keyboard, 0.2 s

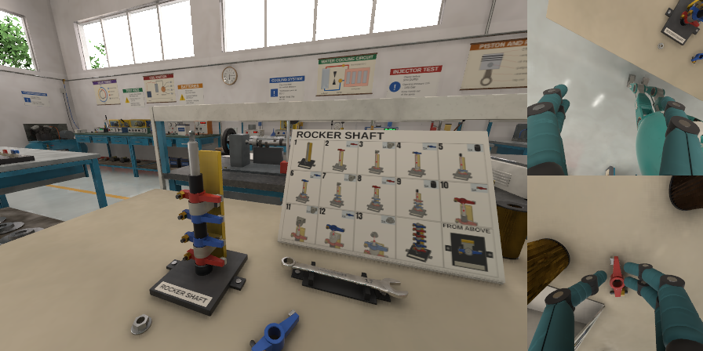R 531 244 287, -7 100 -2, 20 -1 -98, 23, tips 0 -20 144, 12 20 145, -12 20 146. L -366 -61 102, -1 100 0, 100 1 7, 126, tips 0 75 145, 12 -74 147, -12 -74 147. Base. Head 5 15. Camera 283, 0 26 97, 100 0 0

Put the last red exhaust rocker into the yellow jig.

R> f13 e1 x6 index 0 -1 1 middle 0 -2 1
